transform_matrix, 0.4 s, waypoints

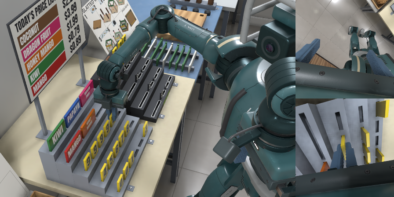R 441 -308 126, 0 0 -100, -86 51 0, 7. L 268 318 543, 0 0 -100, 0 -100 0, 110. Base. Camera 516 598 1025, -17 -73 -67, -98 21 1
right matrix: -0.505 -0.863 -0.002 0.441 -0.863 0.505 -0.003 -0.308 0.004 0.001 -1.000 0.126; gripper: 0.007
left matrix: 1.000 0.000 0.001 0.268 0.000 -1.000 0.000 0.318 0.001 0.000 -1.000 0.543; gripper: 0.110
base: 0.000 0.000 0.000

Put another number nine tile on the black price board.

right matrix: -0.509 -0.861 0.004 0.435 -0.861 0.509 -0.002 -0.322 -0.001 -0.005 -1.000 0.162; gripper: 0.000
